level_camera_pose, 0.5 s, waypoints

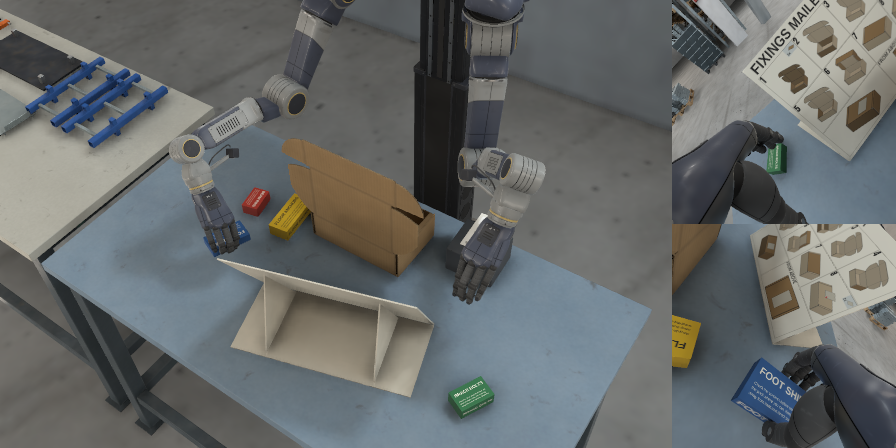R -364 1366 1223, -4 100 -3, 54 0 -84, 50, tips 16 14 125, 21 79 125, 4 79 125, -12 79 121, -27 76 109. L 198 1238 976, 0 100 0, 65 0 76, 96, tips 15 12 123, 21 -106 124, 4 -106 125, -13 -107 122, -28 -104 102. Base. Camera 2284, -5 74 67, 100 7 0
R409841556496600497554500416050t500500500i500500500m500500500r500500500l500500500 L550810494500600500565500576096t500500500i500500500m500500500r500500500l500500500 B500500500

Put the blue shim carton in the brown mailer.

R409837557496600497554500416035t500534491i499482496m500488498r500496499
